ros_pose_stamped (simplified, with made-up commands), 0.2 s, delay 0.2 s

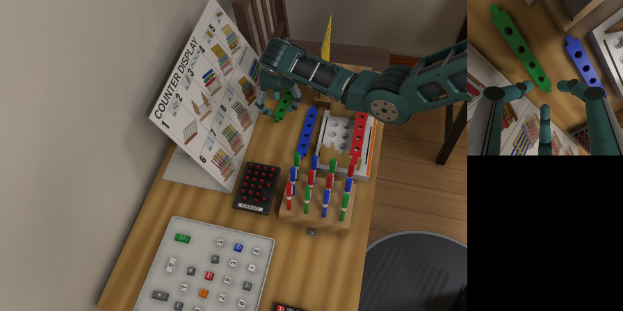R 591 -63 53, -3 -1 -100, -66 75 2, 47, tips 0 -32 153, 28 16 152, -28 16 152. Base. Camera 161 578 936, 40 -41 -82, -81 -58 -11
pose: {position: {x: 0.5911, y: -0.0631, z: 0.0528}, orientation: {x: 0.355, y: -0.935, z: -0.003, w: 0.017}}
gripper: {position: 0.0474}
thumb: {thumb_x: 0.0000, thumb_y: -0.0318, thumb_z: 0.1527}
index: {index_x: 0.0277, index_y: 0.0160, index_z: 0.1524}
middle: {middle_x: -0.0280, middle_y: 0.0161, middle_z: 0.1525}
base: {forward: 0.0000, left: 0.0000, turn_left: 0.000}

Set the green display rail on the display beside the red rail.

pose: {position: {x: 0.5935, y: -0.0703, z: 0.0517}, orientation: {x: 0.355, y: -0.935, z: -0.002, w: 0.017}}
gripper: {position: 0.0473}
index: {index_x: 0.0276, index_y: 0.0163, index_z: 0.1523}
middle: {middle_x: -0.0278, middle_y: 0.0159, middle_z: 0.1524}
base: {forward: 0.0003, left: 0.0000, turn_left: 0.000}
